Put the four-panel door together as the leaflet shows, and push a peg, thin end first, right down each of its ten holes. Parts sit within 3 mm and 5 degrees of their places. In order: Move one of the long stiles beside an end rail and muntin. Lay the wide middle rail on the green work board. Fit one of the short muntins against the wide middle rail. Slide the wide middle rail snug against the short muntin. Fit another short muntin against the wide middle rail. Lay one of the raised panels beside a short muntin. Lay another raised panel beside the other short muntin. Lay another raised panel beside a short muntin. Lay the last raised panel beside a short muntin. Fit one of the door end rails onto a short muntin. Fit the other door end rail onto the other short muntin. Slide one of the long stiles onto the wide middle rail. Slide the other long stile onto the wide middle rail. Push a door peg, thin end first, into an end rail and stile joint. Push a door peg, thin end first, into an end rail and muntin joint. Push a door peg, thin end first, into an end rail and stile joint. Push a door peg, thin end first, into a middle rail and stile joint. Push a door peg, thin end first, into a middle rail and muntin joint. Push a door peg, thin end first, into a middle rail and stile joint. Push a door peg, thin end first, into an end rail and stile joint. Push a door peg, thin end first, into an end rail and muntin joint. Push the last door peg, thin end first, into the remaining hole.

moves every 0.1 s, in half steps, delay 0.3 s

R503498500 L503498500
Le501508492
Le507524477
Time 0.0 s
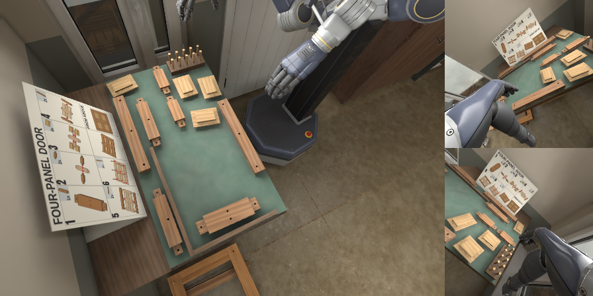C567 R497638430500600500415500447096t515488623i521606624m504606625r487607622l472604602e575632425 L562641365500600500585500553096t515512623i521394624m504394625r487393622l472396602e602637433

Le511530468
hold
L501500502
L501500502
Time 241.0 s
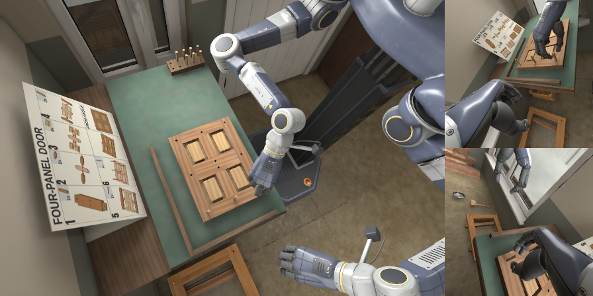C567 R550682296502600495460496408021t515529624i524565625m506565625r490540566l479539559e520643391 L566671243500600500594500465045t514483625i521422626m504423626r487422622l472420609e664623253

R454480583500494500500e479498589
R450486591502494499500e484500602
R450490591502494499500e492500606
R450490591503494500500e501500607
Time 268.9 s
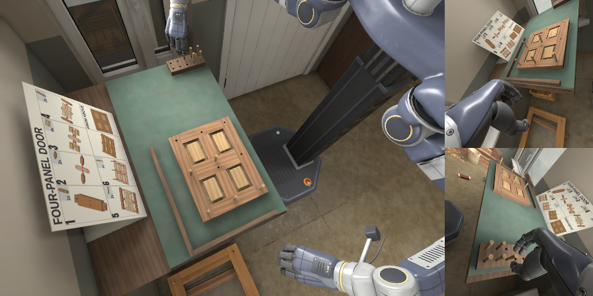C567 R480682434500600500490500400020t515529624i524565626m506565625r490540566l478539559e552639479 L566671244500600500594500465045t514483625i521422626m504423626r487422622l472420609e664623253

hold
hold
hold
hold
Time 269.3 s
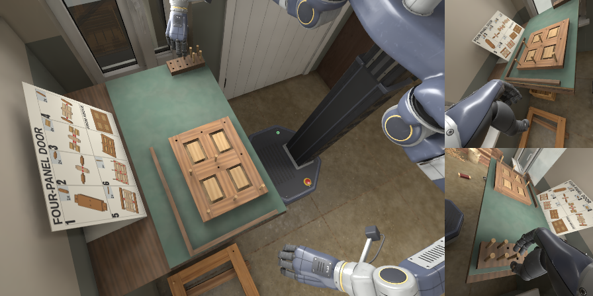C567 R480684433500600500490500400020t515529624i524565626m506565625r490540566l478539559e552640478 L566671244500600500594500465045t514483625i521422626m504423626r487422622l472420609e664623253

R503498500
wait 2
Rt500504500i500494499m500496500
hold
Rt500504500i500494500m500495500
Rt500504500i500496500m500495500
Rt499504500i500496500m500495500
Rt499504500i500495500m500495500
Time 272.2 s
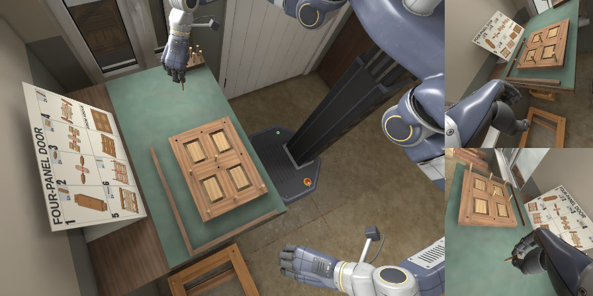C567 R483670385500600500473500404001t515538625i524553626m506554625r490541561l478541555e537632470 L566671244500600500594500465045t514483625i521422626m504423626r487422622l472420609e664623253

R531498404498512501500e455482444
R534498404498510501500e456482438
R538498406498508501500e458486431
R543500410e463490427
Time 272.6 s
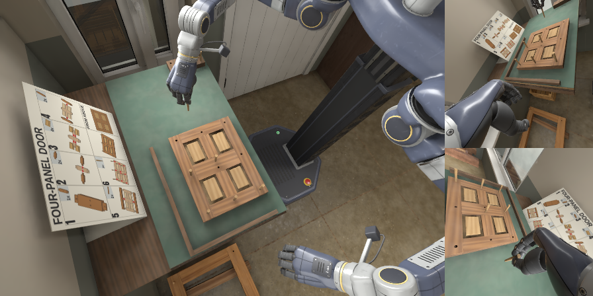C567 R489670363500600501465500406001t515538625i524553626m506554625r490541561l478541555e527628461 L566671244500600500594500465045t514483625i521422626m504423626r487422622l472420609e664623253

R548500413e467488427
R551500413e471492418
R552504415e476496419
R555510418e482502417
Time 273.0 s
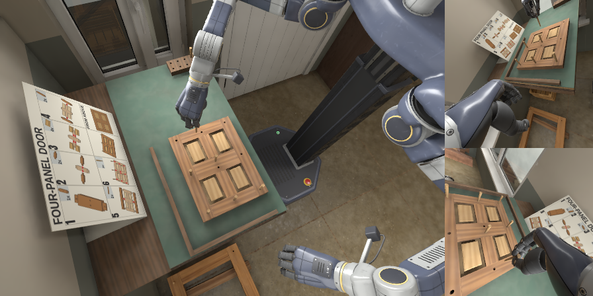C567 R497670341500600500461500408001t515538625i524553626m506554625r490541561l478541555e518625445 L566671244500600500594500465045t514483625i521422626m504423626r487422622l472420609e664623253

R553516422e488504418
R543520438e494504431
R532518459
R516510482
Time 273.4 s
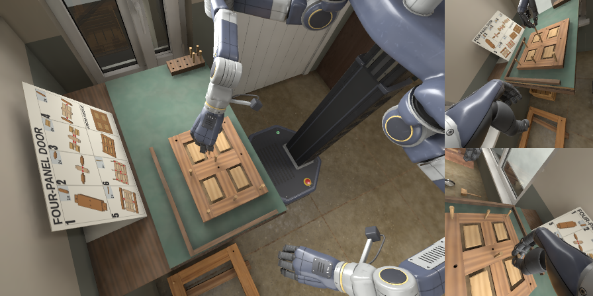C567 R509672322500600500461500408001t515538625i524553626m506554625r490541561l478541555e512623427 L566671244500600500594500465045t514483625i521422626m504423626r487422622l472420609e664623253

R506502498499500498500
hold
hold
hold
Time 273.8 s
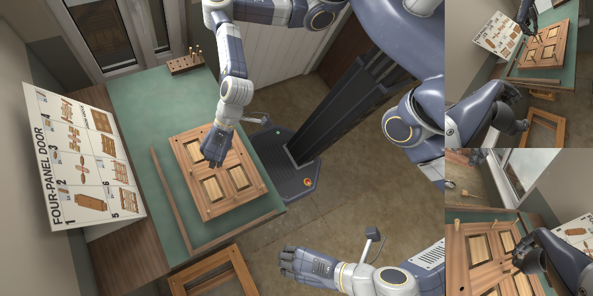C567 R514675314500600500460500408001t515538625i524553626m506554625r490541561l478541555e511624416 L566671243500600500594500465045t514483625i521422626m504423626r487422622l472420609e664623253

hold
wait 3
R500500503t500504499i500498500m500498500l501499500
hold
Rm500498499
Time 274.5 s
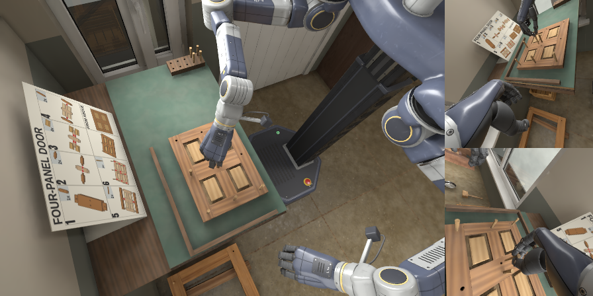C567 R514675314500600500460500408001t515538625i524553626m506554625r490541561l478541555e511624416 L566671243500600500594500465045t514483625i521422626m504423626r487422622l472420609e664623253

Ri499497499
Rl501499500
Ri499498499
hold
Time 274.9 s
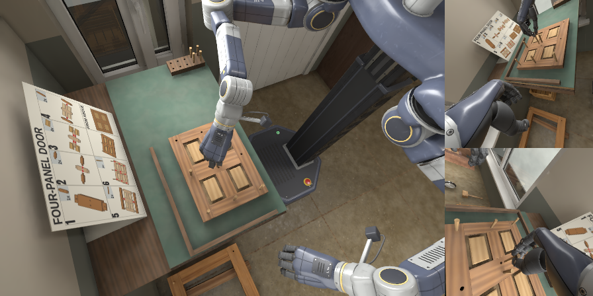C567 R514675314500600500460500408001t515538625i524553626m506554626r490541561l479540555e511625416 L566671243500600500594500465045t514483625i521422626m504423626r487422622l472420609e664623253

hold
hold
R508502507
R515506509
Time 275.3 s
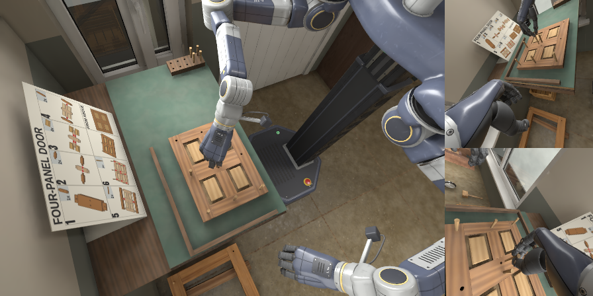C567 R514675314500600500460500408001t515538625i524553626m506554626r490541561l480539555e511625416 L566671243500600500594500465045t514483625i521422626m504423626r487422622l472420609e664623253

R511508507
R504510502
R501512502
R501516502
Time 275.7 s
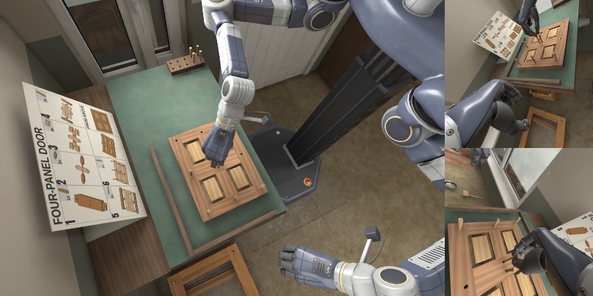C567 R516676315500600500460500408001t515538625i524553626m506554626r490541561l480539555e511625417 L566671243500600500594500465045t514483625i521422626m504423626r487422622l472420609e664623253

R501522504498500501500
R501526504
R501522504497500500500
R501516504
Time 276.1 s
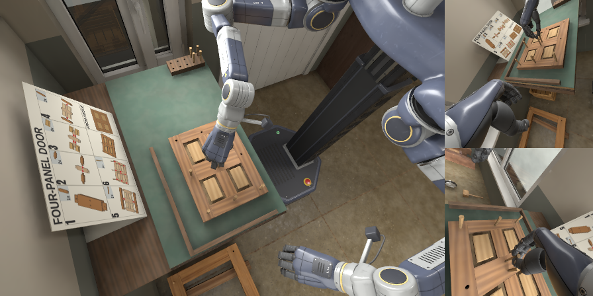C567 R516680314500600500460500408001t515538625i524553626m506554626r490541561l480539555e511627417 L566671243500600500594500465045t514483625i521422626m504423626r487422622l472420609e664623253

R501508502
R501502502
hold
hold
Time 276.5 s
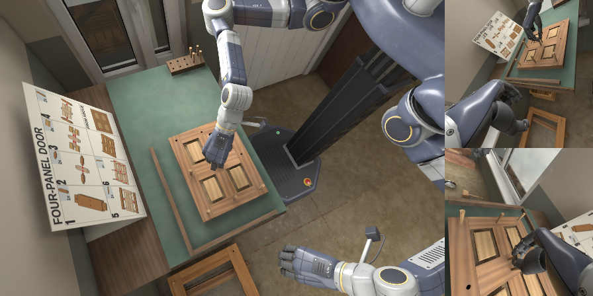C567 R516684315500600499460499408001t515538625i524553626m506554626r490541561l480539555e512631418 L566671244500600500594500465045t514483625i521422626m504423626r487422622l472420609e664623253

Rt500502500i500499500m500499500
Rt500499500i500499500m500499500
Rt500498500i500501500m500502500
Rt500497500i500503500m500503500
Rt500496500i500505500m500505500
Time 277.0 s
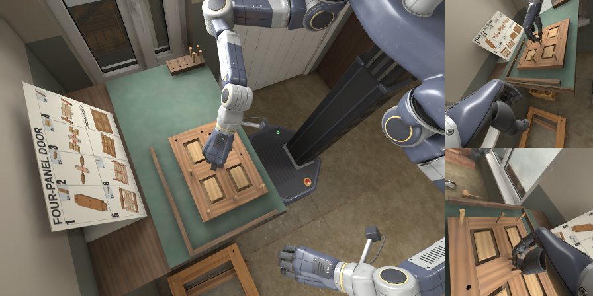C567 R516684315500600499460499408001t515537625i524554626m506554626r490541561l480539555e512631418 L566671243500600500594500465045t514483625i521422626m504423626r487422622l472420609e664623253

Rt500493500i500510500m500508500r500500501l500500501
Ri500509499m500508499r500500502l500500502
Rt500496499l500500503
Rr500500502l500500503
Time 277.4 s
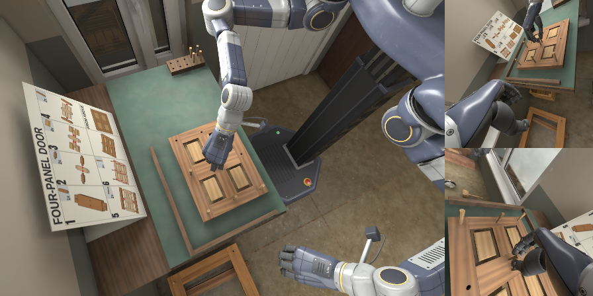C567 R516684315500600499460499408009t515534625i524557626m506558626r490541561l480539555e512631418 L566671243500600500594500465045t514483625i521422626m504423626r487422622l472420609e664623253

Rr499500502
R500496503
R500488503r500499502e499490498
R501478502e498484497
R502468503e498482497
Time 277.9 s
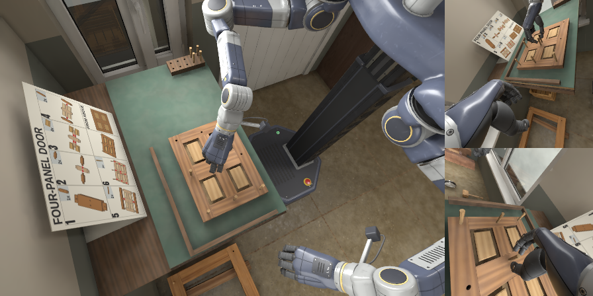C567 R516684315500600499460499408021t515529624i524565625m506565625r490541564l479539559e512631418 L566671243500600500594500465045t514483625i521422626m504423626r487422622l472420609e664623253

R499464521500498500500e498482517
R488468553500496500500e501482553
R481474582500494500500e508486581
R480480597500492500500e517494599
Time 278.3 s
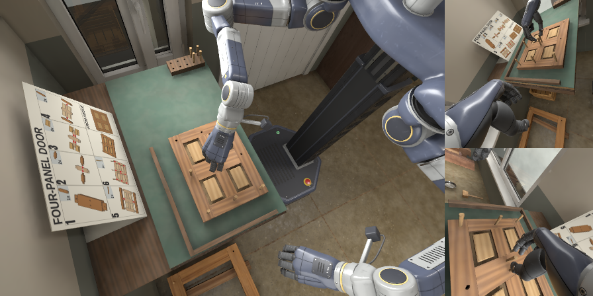C567 R516680315500600499460499408021t515529624i524565625m506565625r490540566l479539559e512628418 L566671243500600500594500465045t514483625i521422626m504423626r487422622l472420609e664623253

R479486601500492500500e527500601
R479486601502492499500e534498598
R479488601502492499500e542496594
R479492601500492500500
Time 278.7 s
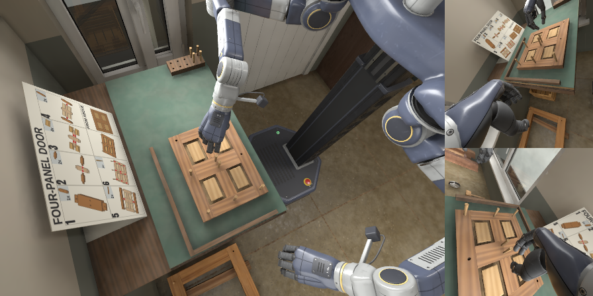C567 R512674331500600499464499407021t515529624i524565625m506565625r490540566l479539559e514625435 L566671244500600500594500465045t514483625i521422626m504423626r487422622l472420609e664623253

R477496603500492500500
R477498603502492499500
R479500601502492499500e561510564
R479500601502492499500e562508558
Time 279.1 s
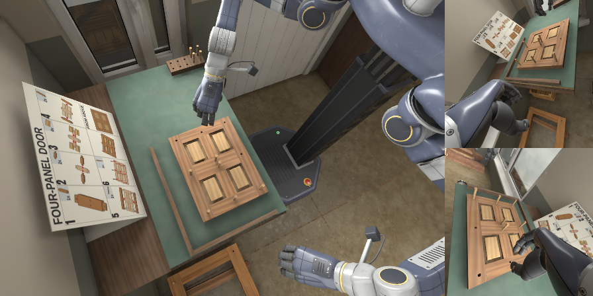C567 R508672350500600499469499405021t515529624i524565625m506565625r490540566l479539559e524625457 L566671244500600500594500465045t514483625i521422626m504423626r487422622l472420609e664623253

R477500603502492499500e560514547
R476500601501492502500e558512541
R477502600501492502500e556512535
R479504601502492499500e550514527
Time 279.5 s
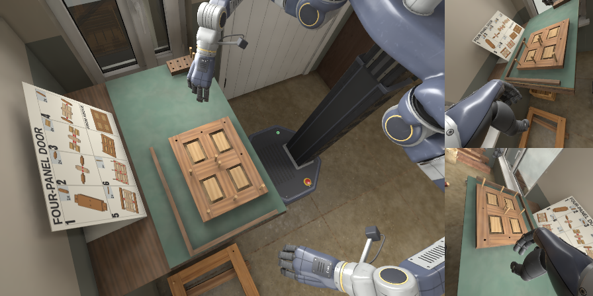C567 R502672376500600499476499403021t515529624i524565625m506565625r490540566l479539559e538628472 L566671244500600500594500465045t514483625i521422626m504423626r487422622l472420609e664623253

R479506601502490499500e542510520
R477508603501490502500e535508515
R477510600501492502500e527502512
R477512600502492499500e519502508
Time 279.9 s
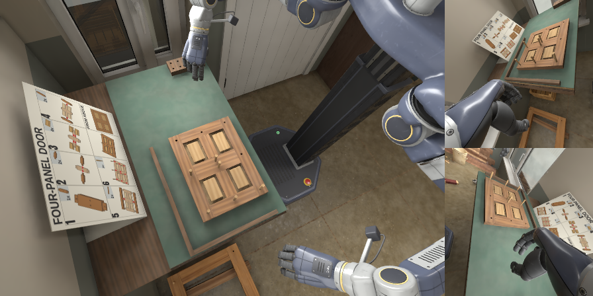C567 R497672398500600499482499402021t515529624i524565625m506565625r490540566l479539559e551632480 L566671244500600500594500465045t514483625i521422626m504423626r487422622l472420609e664623253

R482516586502494499500e514504504
R489524563500496500500
R493528536
R498526514503498500500
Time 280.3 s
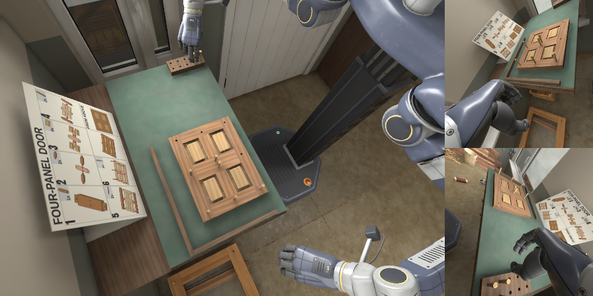C567 R492675421500600500488499401021t515529624i524565625m506565625r490540566l479539559e559633483 L566671244500600500594500465045t514483625i521422626m504423626r487422622l472420609e664623253

R501524502
R502524499
R501518502
R501508502
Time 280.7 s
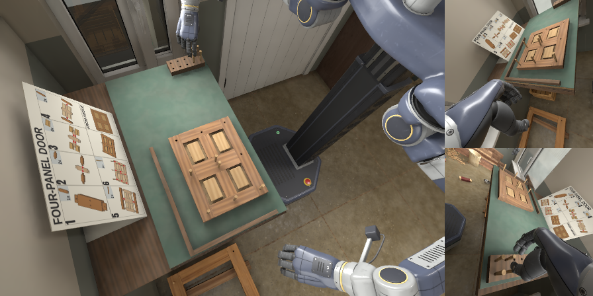C567 R490680430500600499490499400021t515529624i524565625m506565625r490540566l479539559e560636483 L566671244500600500594500465045t514483625i521422626m504423626r487422622l472420609e664623253

hold
hold
hold
hold
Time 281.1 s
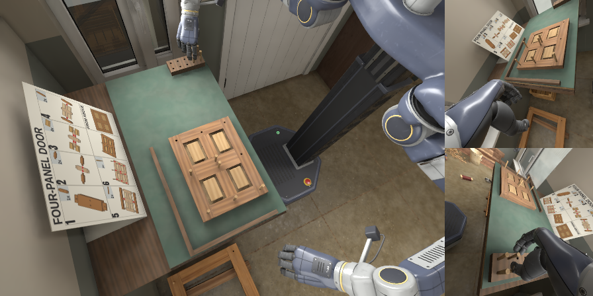C567 R490684430500600500491500400021t515529624i524565625m506565625r490540566l479539559e560638483 L566671244500600500594500465045t514483625i521422626m504423626r487422622l472420609e664623253

R502498499
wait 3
Rt500504500i500496500m500496500
hold
R503500500t500504500i500496500m500496500
Rt500503500i500496500m500496500
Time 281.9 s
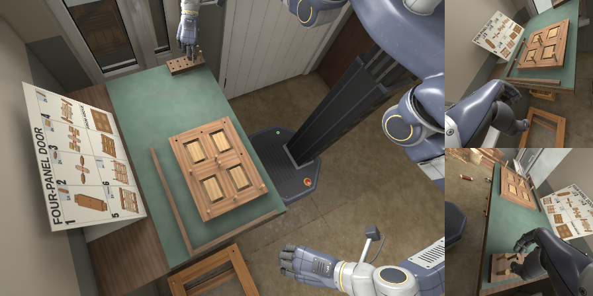C567 R490684430500600500491500400021t515529624i524565625m506565625r490540566l479539559e560638483 L566671244500600500594500465045t514483625i521422626m504423626r487422622l472420609e664623253

Rt500503500i500496500m500496500
Rt500503500i500495500m500496500
Rt500503500i500495500m500496500
Rt500504500i500495500m500496500
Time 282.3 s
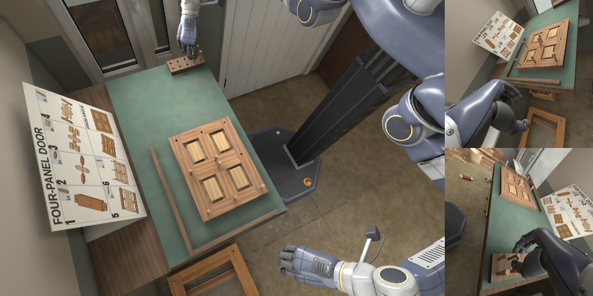C567 R490684430500600500491500400011t515534624i524560625m506559625r490540566l479539559e560638483 L566671244500600500594500465045t514483625i521422626m504423626r487422622l472420609e664623253

Ri500495500m500496500
Rt500499500m500498500
Rt500503499i499499499m500499499r500500499
Rt500505498r500500497l500501498
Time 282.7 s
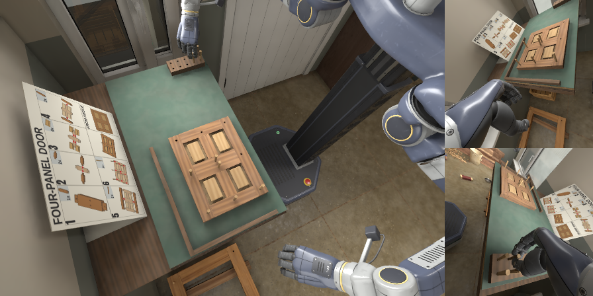C567 R490684430500600500491500400003t515537624i524554626m506555625r490540566l479539559e560638483 L566671244500600500594500465045t514483625i521422626m504423626r487422622l472420609e664623253

R501486502t501507498i499499499m500498499l500500497
R503460500t501505499r500500497e498476507
R510448484500502500500r500501498l500501498e496470508
R522452457500504500500i499497499e499478506
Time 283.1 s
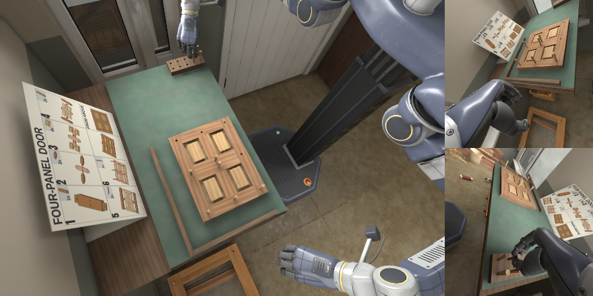C567 R490684430500600500491500400001t515537624i524554625m506555625r490540564l479539558e560638483 L566671244500600500594500465045t514483625i521422626m504423626r487422622l472420609e664623253

R532462428500506500500t500504499r500501498l500501499e496488501
R540474412500508500500e496492501
R544484404498510501500e486490496
R545486403498508501500e479490493
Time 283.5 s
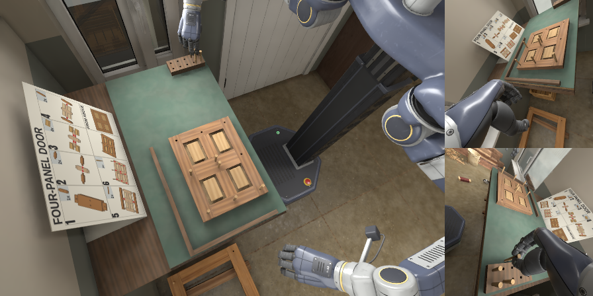C567 R493674423500600501489501401001t515538624i524553625m506554625r490541562l478540556e560633484 L566670244500600500594500465045t514483625i521422626m504423626r487422622l472420609e664623253

R547488401499508498500e467490488
R547494401499510498500e458488482
R544498401498510501500e449486474
R545498403498508501500e441484468
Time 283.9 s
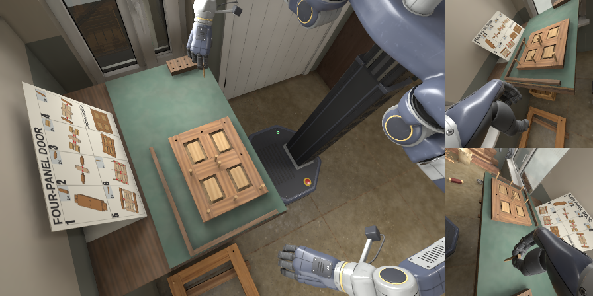C567 R501671404499600501483500401001t515538624i524553625m506554625r490541560l478540555e557631483 L566671244500600500594500465045t514483625i521422626m504423626r487422622l472420609e664623253

R547498401500508500500e430478461
R547498401500510500500e421476443
R547500401497510500500e422484431
R545502403497510500500e422486419
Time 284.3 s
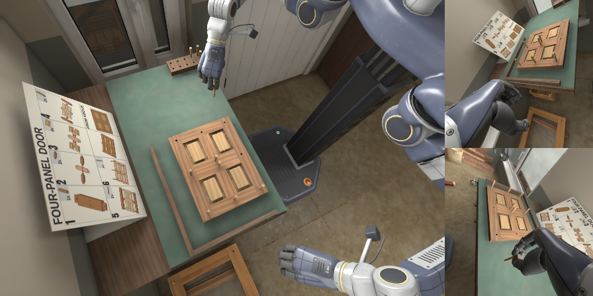C567 R511670382500600501477501403001t515538624i524553625m506554625r490541560l478540555e546627478 L566671244500600500594500465045t514483625i521422626m504423626r487422622l472420609e664623253

R545504403498510501500
R545508403500510500500
R545510403499510498500
R545512403498510501500e451506378
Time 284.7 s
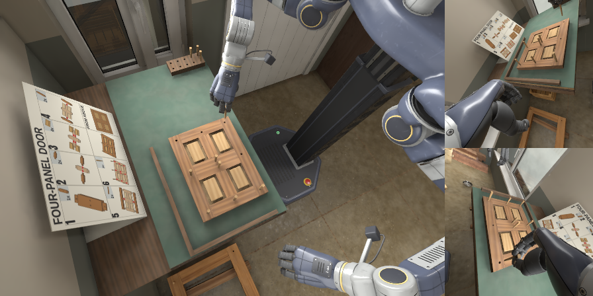C567 R522670357500600501469501405001t515538624i524553625m506554625r490541560l478540555e528623463 L566671244500600500594500465045t514483625i521422626m504423626r487422622l472420609e664623253

R541514414498508501500e467504385
R532514434498506501500
R520512461
R508506488
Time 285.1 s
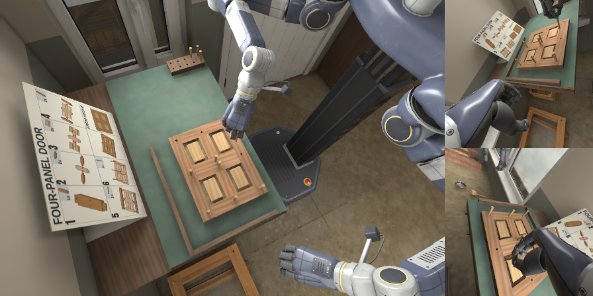C567 R532673334500600501462500407001t515538624i524553625m506554625r490541560l478540555e514623436 L566671243500600500594500465045t514483625i521422626m504423626r487422622l472420609e664623253

hold
R501498504
hold
hold
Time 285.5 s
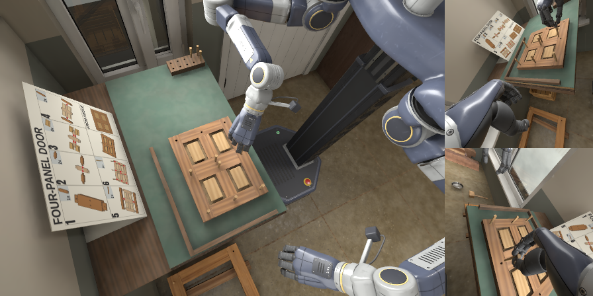C567 R535675327500600500460500408001t515538624i524553625m506554625r490541560l478540555e512625423 L566671243500600500594500465045t514483625i521422626m504423626r487422622l472420609e664623253

hold
R500500503
hold
hold
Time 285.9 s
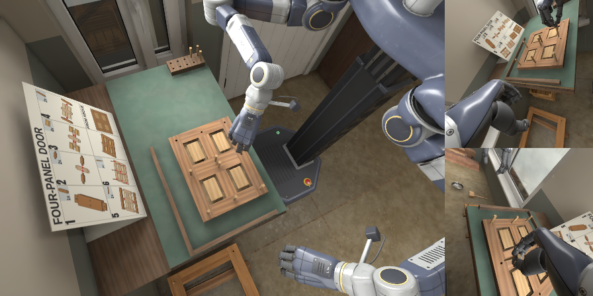C567 R535675327500600500461500408001t515538624i524553625m506554625r490541560l478540555e512625423 L566671243500600500594500465045t514483625i521422626m504423626r487422622l472420609e664623253

hold
Rt499504499i500499500l501499500
hold
Ri500498500
hold
Rt500504499l501499500
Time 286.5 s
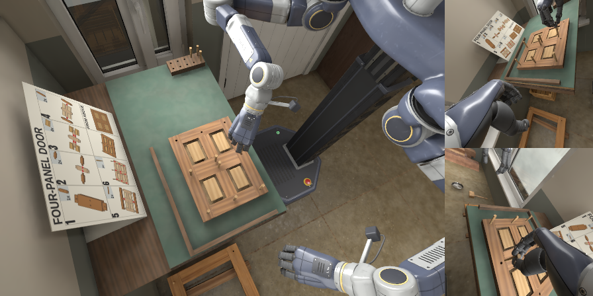C567 R535675327500600500461500408001t515538624i524554626m506554625r490541560l479540555e512625423 L566671243500600500594500465045t514483625i521422626m504423626r487422622l472420609e664623253

Rm500498499
hold
hold
hold
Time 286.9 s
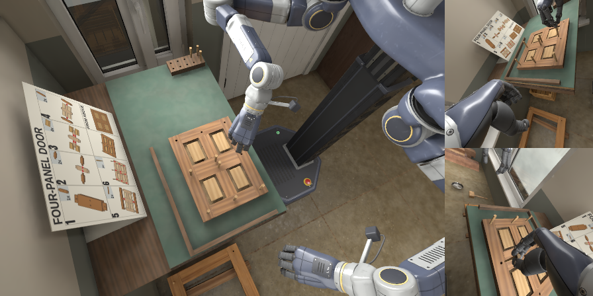C567 R535675327500600500461500408001t515538624i524553626m506554625r490541560l479539555e512625423 L566671243500600500594500465045t514483625i521422626m504423626r487422622l472420609e664623253

R507502505
R512506508
R508510507
R504512505
R501512502
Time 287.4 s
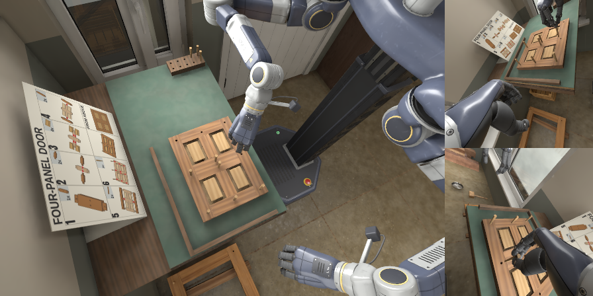C567 R535675327500600500461500408001t515538624i524553626m507555625r491541560l479538555e512625423 L566671243500600500594500465045t514483625i521422626m504423626r487422622l472420609e664623253

R501514502
R502522503
R502526506498500501500
R501522504e502512506
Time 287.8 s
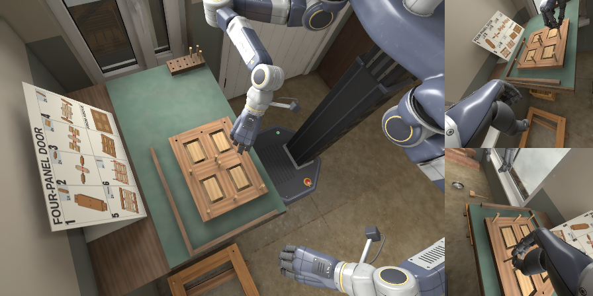C567 R536678328499600500461500408001t515538624i524553626m507555625r491541560l479538555e512627423 L566671244500600500594500465045t514483625i521422626m504423626r487422622l472420609e664623253

R502518503498500501500e501506502
hold
hold
hold
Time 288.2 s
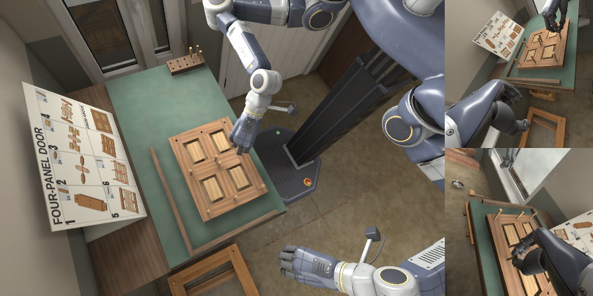C567 R536683328499600499461499408001t515538624i524553626m507555625r491541560l479538555e513630424 L566671243500600500594500465045t514483625i521422626m504423626r487422622l472420609e664623253

Rt500503499
Rt500501500i500499500m500499500
Rt500499500i500501500m500501500
Rt500498500i500502500m500502500
Rt500497500i500504500m500504500
Rt500495500i500505500m500505500
R500500503t500493500i500511500m500508500r500500502l500500502
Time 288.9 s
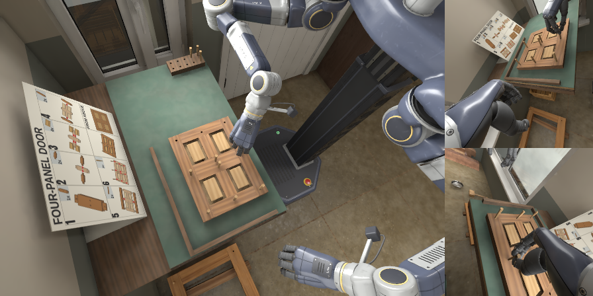C567 R537684328499600499461499408001t515537624i524553626m507555625r491541560l479538555e513631424 L566671243500600500594500465045t514483625i521422626m504423626r487422622l472420609e664623253

Ri500509500r500500503
Ri499505500r499500503
Rl500500502
R501498502r500500502
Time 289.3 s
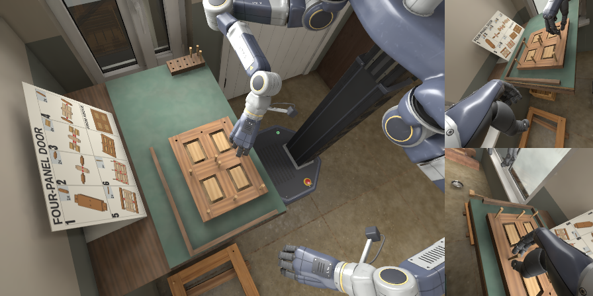C567 R536685328499600499461499408013t515532624i524560626m507561625r491541561l479538556e513631424 L566671243500600500594500465045t514483625i521422626m504423626r487422622l472420609e664623253

R501492502r500500502
R501484502l500501501
R502472503r500499501
R499464508r500499501
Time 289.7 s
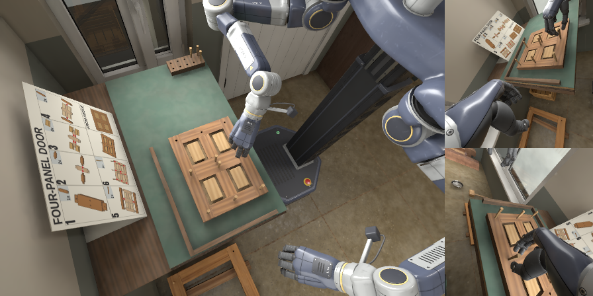C567 R536684328499600499461499408021t515529624i523565626m507565625r490541564l479538559e513631424 L566671243500600500594500465045t514483625i521422626m504423626r487422622l472420609e664623253

R486464534500498500500
R473470565500494500500e512472585
R463478586499492498500e527476611
R458484595499492498500e543482622
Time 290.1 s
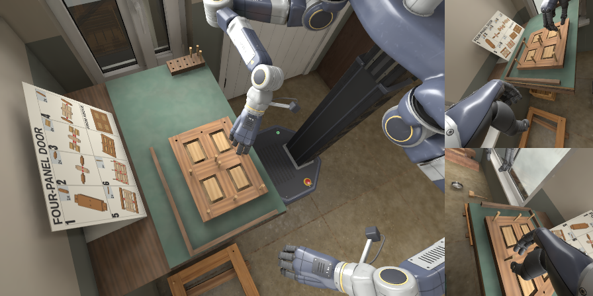C567 R536678329499600499461499408021t515529624i523565626m507565625r490540566l479539559e512628425 L566671243500600500594500465045t514483625i521422626m504423626r487422622l472420609e664623253

R458486598500492500500e555482614
R458486595502492499500e563482608
R458490595502492499500e572490596
R456494596500492500500e579498586
